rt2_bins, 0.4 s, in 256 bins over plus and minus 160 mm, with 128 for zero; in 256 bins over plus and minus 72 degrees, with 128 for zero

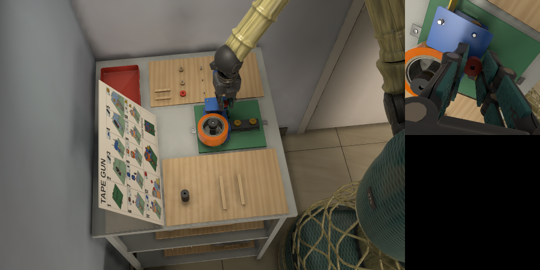R 564 -414 124, 1 0 -100, -98 -21 -1, 21. Base. Camera 682 320 1286, -2 -46 -89, -100 7 -1

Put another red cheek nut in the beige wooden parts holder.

0 128 128 131 128 128 128 229 128 128 128
